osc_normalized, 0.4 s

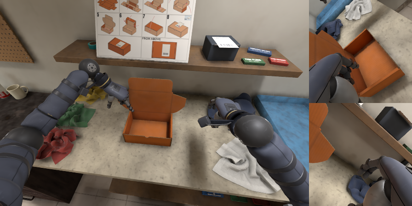R 498 -170 1054, 34 1 -94, 94 1 34, 62, tips 15 8 124, 24 85 125, 7 85 125, -10 41 66, -21 39 59. L 540 231 993, 3 7 -100, -1 100 7, 71, tips 15 13 123, 15 -102 125, 6 -44 75, -10 -41 67, -21 -39 59. Base. Head 8 45. Camera 131 11 1464, 70 10 -71, 14 -99 0

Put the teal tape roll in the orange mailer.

[0.000, 0.000, 0.000, 0.000, 0.000, 0.000, -0.29, 0.000, 0.000, 0.000, 0.000, 0.000, 0.000, 0.000, 0.000, 0.000, 0.000, 0.000, 0.000, 0.000, 0.000, 0.000, 0.018, 0.082, 0.107, -0.086, 0.017, 0.166, -0.17, -0.002, -0.066, 0.012, -0.001, 0.049, 0.005, 0.000, 0.000, 0.000, 0.000, 0.000, 0.000, 0.000, 0.000, 0.000, 0.000, 0.000, 0.000, 0.000, 0.000]
